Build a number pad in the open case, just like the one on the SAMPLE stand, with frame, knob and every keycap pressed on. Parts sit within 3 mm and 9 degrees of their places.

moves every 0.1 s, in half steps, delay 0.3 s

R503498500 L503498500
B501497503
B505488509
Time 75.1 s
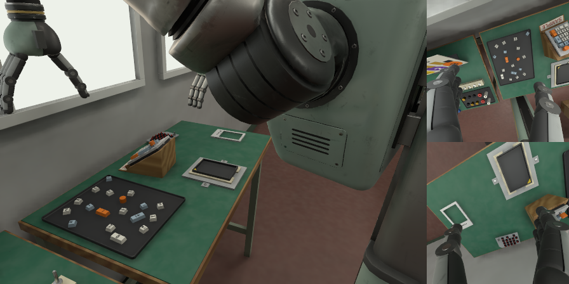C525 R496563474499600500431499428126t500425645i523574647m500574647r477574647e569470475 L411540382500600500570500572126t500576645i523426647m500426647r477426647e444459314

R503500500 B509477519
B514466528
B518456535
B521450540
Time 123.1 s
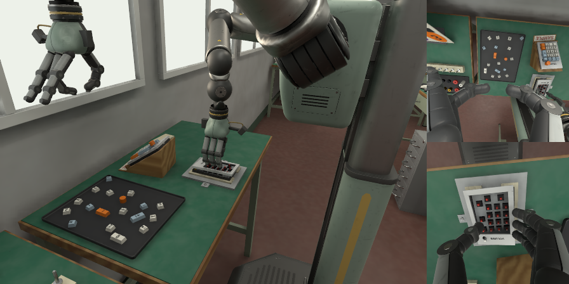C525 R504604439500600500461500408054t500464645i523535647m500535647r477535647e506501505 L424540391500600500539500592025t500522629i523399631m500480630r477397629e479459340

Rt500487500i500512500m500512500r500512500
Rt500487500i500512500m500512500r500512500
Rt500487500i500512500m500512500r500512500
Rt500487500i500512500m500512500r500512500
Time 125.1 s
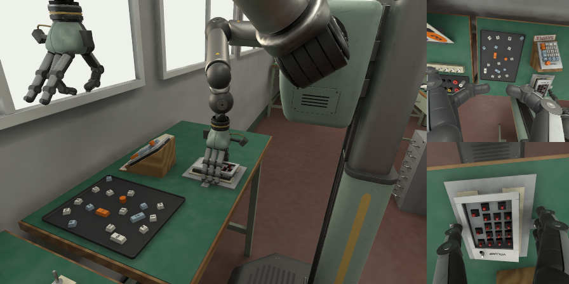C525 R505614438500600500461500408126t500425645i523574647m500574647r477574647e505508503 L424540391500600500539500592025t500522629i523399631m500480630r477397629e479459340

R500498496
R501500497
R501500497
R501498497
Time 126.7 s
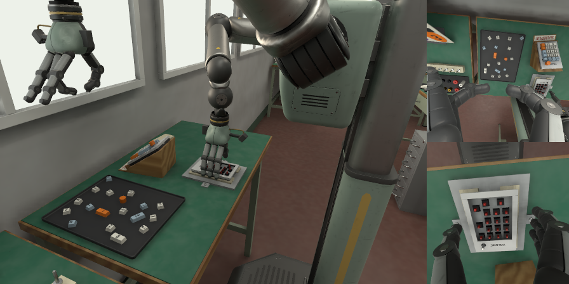C525 R504609438500600500461500408122t500425644i523565647m500565647r477565647e505505503 L424540391500600500539500592025t500522629i523399631m500480630r477397629e479459340

Ri500489500m500489500r500489500
Rt500502500i500499500m500499500r500499500
Rt500508502i500499500m500499500r500498500
Rt500504500i500498500m500498500r500498500
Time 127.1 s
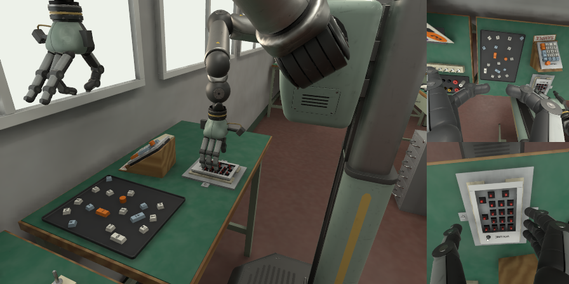C525 R503606442500600500461500408110t500424644i523553646m500552646r477552646e507502507 L424540391500600500539500592025t500522629i523399631m500480630r477397629e479459340

Rt500506500i500495500m500495500r500495500
Rt500507499i500495500m500495500r500494500
Rt500509500i500496500m500496500r500496500
Rt500511500
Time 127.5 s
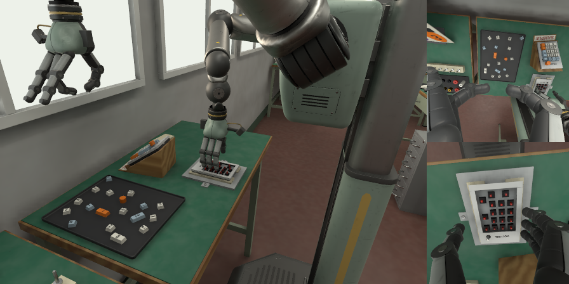C525 R503606442500600500461500408102t500429645i523549646m500549646r477549646e507502507 L424540391500600500539500592025t500522629i523399631m500480630r477397629e479459340

Rt500511500
Rt500512500
hold
Rt500508500
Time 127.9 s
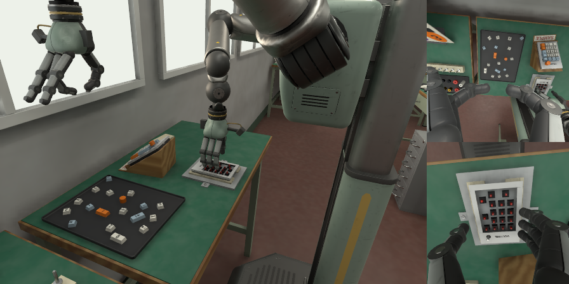C525 R503606442500600500461500408088t500439645i523545646m500545646r477544646e507502507 L424540391500600500539500592025t500522629i523399631m500480630r477397629e479459340

Rt500506500
Rt500506500
R503504501498500501500t500503500i500498500m500498500r500498500
R503512501495500503500i500499500m500499500r500499500
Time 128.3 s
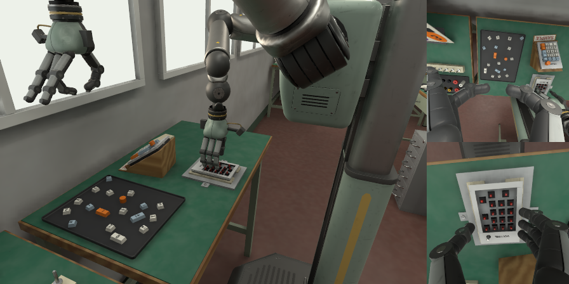C525 R503606442500600500461500408077t500449645i523545646m500544646r477544646e507502507 L424540391500600500539500592025t500522629i523399631m500480630r477397629e479459340

R503518501495500503500i500499500
R504518503496500502500t500501500i500501500m500501500r500501500
R501516502i500501500
R501512502i500501500
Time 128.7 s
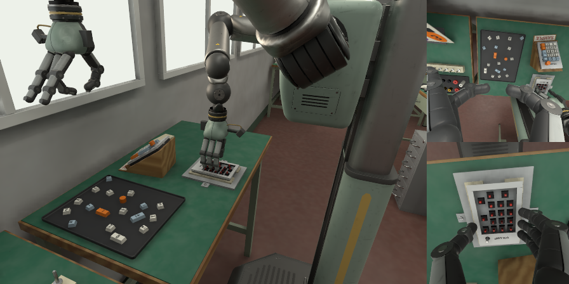C525 R503608442499600498461498408073t500453645i523544646m500544646r477543646e507503508 L424540391500600500539500592025t500522629i523399631m500480630r477397629e479459340

R503512501t500501500i500500501
R504512500i500499500
R504516500t500501500
R504522500
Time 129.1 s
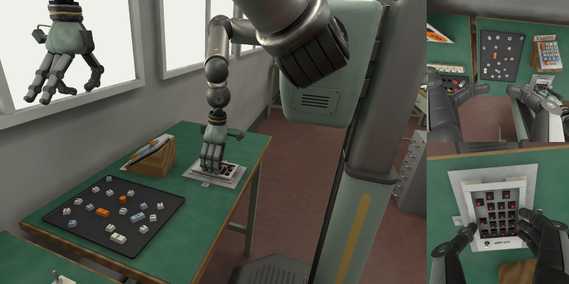C525 R503611442499600497461497408073t500453645i523544646m500544646r477544646e507506509 L424540391500600500539500592025t500522629i523399631m500480630r477397629e479459340

R503524501t500502500
Ri500500501m500501501r500501501
Rt500503501i500501501
hold
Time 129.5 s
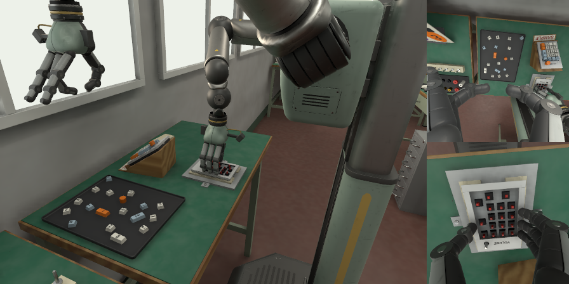C525 R503612442498600496461496408073t500453644i523543646m500543646r477543646e507507510 L425540391500600500539500592025t500522629i523399631m500480630r477397629e479459340

Rt500504501r500502501
R505514502i500501501m500502501
R505496502t500504501
R504478500504500498500t500504501r500502501e498480492
R504460498505500497500r500500501e497464486
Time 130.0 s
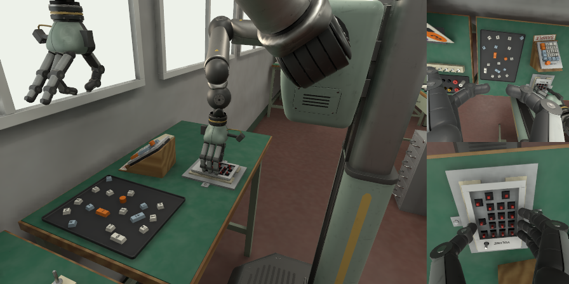C525 R503612442498600496461495408073t500453644i523543646m500543646r477543646e507507510 L425540391500600500539500592025t500522629i523399631m500480630r477397629e479459341

R504458498505500497500t500499500m500499500r500499500
R503476501504500498500
hold
hold
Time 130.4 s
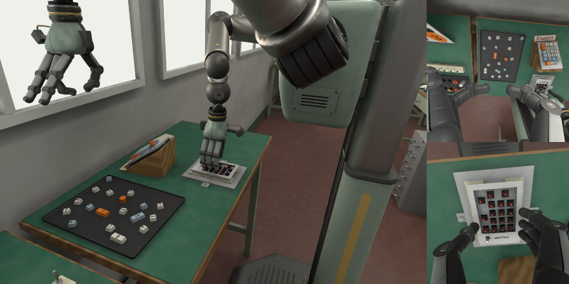C525 R503606442500600499461499408071t500457645i523545647m500545647r477545647e507503508 L424540391500600500539500592025t500522629i523399631m500480630r477397629e479459340

hold
hold
R505482515
R509462536
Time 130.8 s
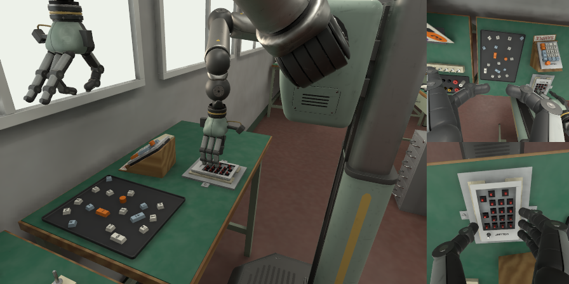C525 R503604442500600500461500408071t500455645i523545647m500545647r477544647e507501507 L424540391500600500539500592025t500522629i523399631m500480630r477397629e479459340

R513454567
R517454594
R522458607
R522464612e582470598
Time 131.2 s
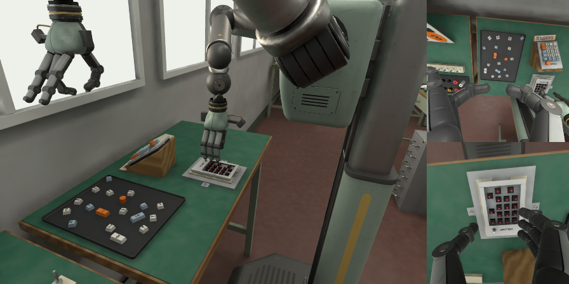C525 R503601445500600500461500408072t500455645i523545647m500545647r477544647e509498511 L424540391500600500539500592025t500522629i523399631m500480630r477397629e479459340

R522468612e591474594
R520472608e595484585
R521474610e601490579
R520474613e606496571
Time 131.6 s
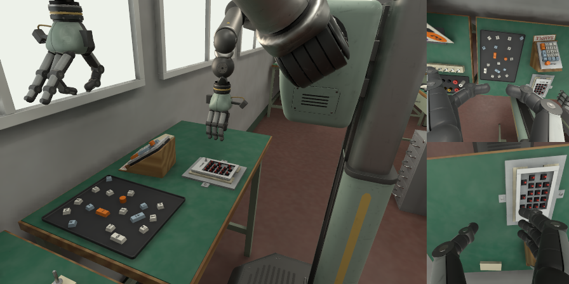C525 R507591471499600500461499408072t500455645i523545647m500544647r477544647e524491533 L424540391500600500539500592025t500522629i523399631m500480630r477397629e479459340

R521476615e610484555
R520478613e608482543
R519478611e603498538
R519478611e596512533
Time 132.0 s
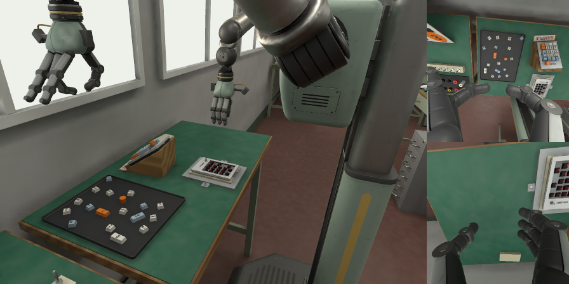C525 R511585496500600500461500408072t500455645i523545647m500544647r477544647e547488551 L424540391500600500539500592025t500522629i523399631m500480630r477397629e479459340

R519482602e580516523
R515486590e563518516
R511488568502500499500e542512508
R508490543e521504503
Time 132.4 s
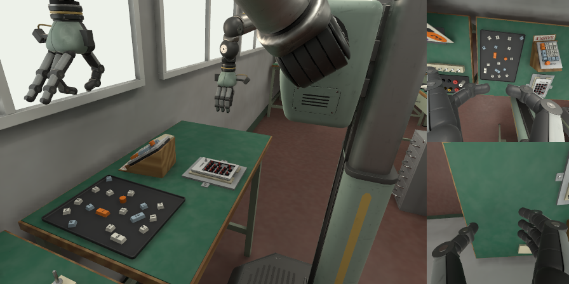C525 R515581517499600500461499408072t500455645i523544647m500544647r477544647e571487560 L425540391500600500539500592025t500522629i523399631m500480630r477397629e479459340

R504496518
R502498504
hold
hold
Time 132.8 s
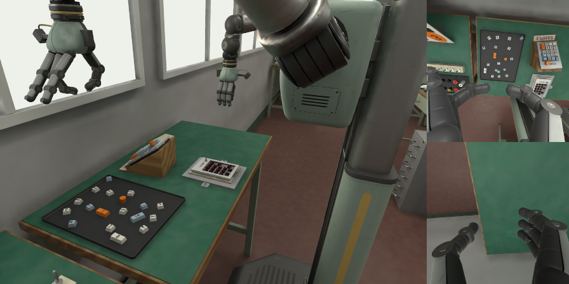C525 R517579533500600500461500408072t500455645i523544647m500544647r477544647e582490562 L425540392500600500539500592025t500522629i523399631m500480630r477397629e479459340

hold
hold
R501498497
hold
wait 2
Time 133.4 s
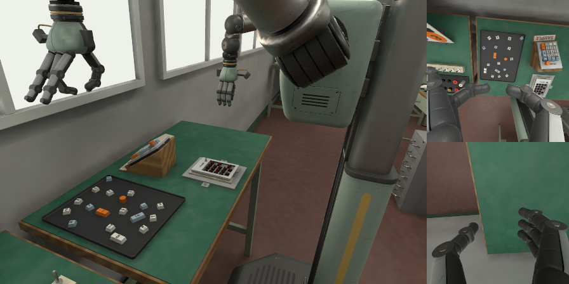C525 R517579534500600500461500408072t500455645i523544647m500544647r477544647e582490562 L425540392500600500539500592025t500522629i523399631m500480630r477397629e479459340

hold
L501496497500498500500
L501494493501496502500
L499490489504492503500
L500484487504488503500
L498480483506486504500e514492487
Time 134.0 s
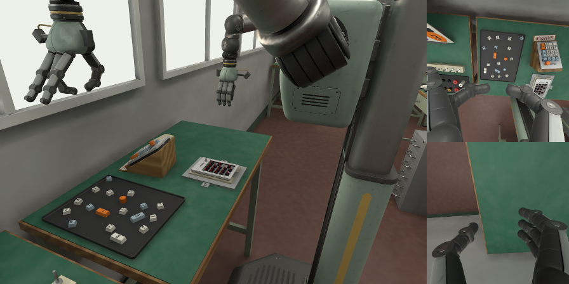C525 R517579533500600500461500408072t500455645i523544647m500544647r477544647e582490562 L424540391500600500539500592025t500522629i523399631m500480630r477397629e479459340

L497478481507482505500e518492482
L497476477507480505500e518494478
L498474472509476505500e518496473
L498472468509472505500e521496470
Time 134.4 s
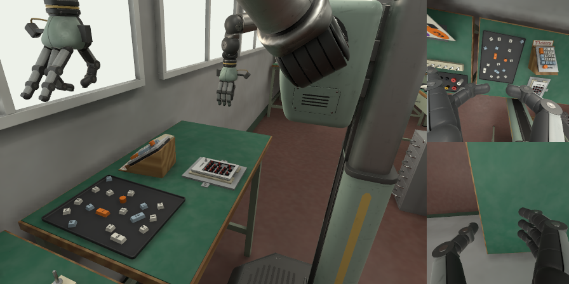C525 R517579533500600500461500408072t500455645i523544647m500544647r477544647e582490562 L424537389498600502532499595025t500522629i523399631m500480630r477397629e482458337

L498470463512470505500e525498465
L500472460512468505500e529500464
L501474453513464503500e530502461
L501478448513462503500e532506460
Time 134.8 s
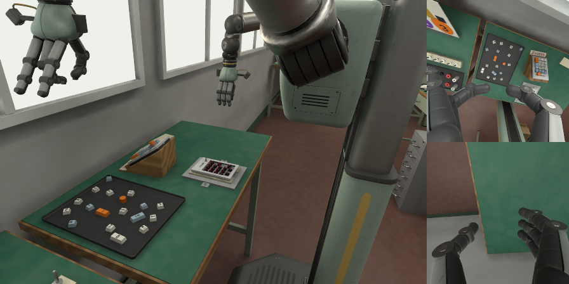C525 R517579533500600500461500408072t500455645i523544647m500544647r477544647e582490562 L422531383493599508513493599025t500522629i523399631m500480630r477397629e487457330

L501482444513460503500e533508459
L505490437513456500500e534512456
L508496434514454497500e534516456
L512506429513452496500e534520456
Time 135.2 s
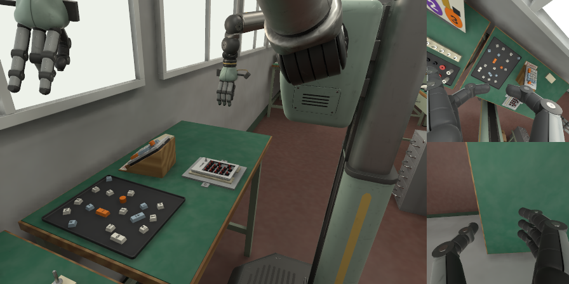C525 R517579533500600500461500408072t500455645i523544647m500544647r477544647e582490562 L422526374487598515487483598025t500522629i523399631m500480630r477397629e494458320

L514514429513452494500e534524456
L516522432514450493500e533528457
L518532438515450490500e531534458
L521540443516450488500e529540459
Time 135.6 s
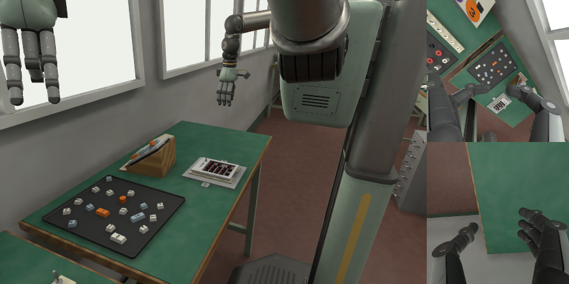C525 R517579533500600500461500408072t500455645i523544647m500544647r477544647e582490562 L423525360482596520455474585025t500522629i523399631m500480630r477397629e502462310

L524544453518450487500e525544461
L524550464519450484500e523548464
L523554475520454481500e515554468
L523558489519456480500e509554473
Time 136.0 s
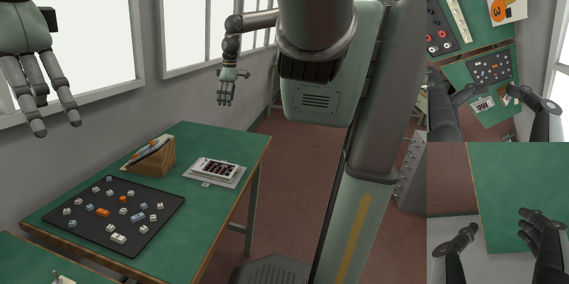C525 R517579533500600500461500408072t500455645i523544647m500544647r477544647e582490562 L426531347480595524428469563025t500522629i523399631m500480630r477397629e510470300

L523562502519458480500
L525562515518460478500
L524562526517462476500e493560486
L522562536517466476500e485562492
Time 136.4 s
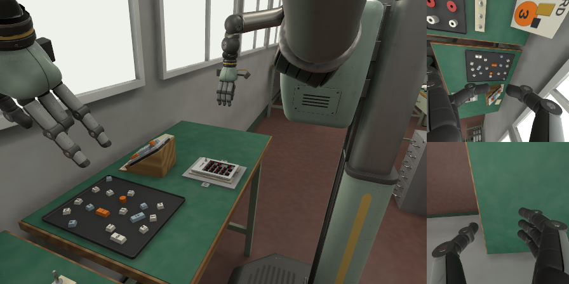C525 R517578533500600500461500408072t500455645i523544647m500544647r477544647e582490562 L431544340483593533406474523025t500522629i523399631m500480630r477397629e514482292

L521562548516468474500e479564494
L520556555514470473500e473560500
L521552561509474473500e465556506
L524546566507476474500e461550512
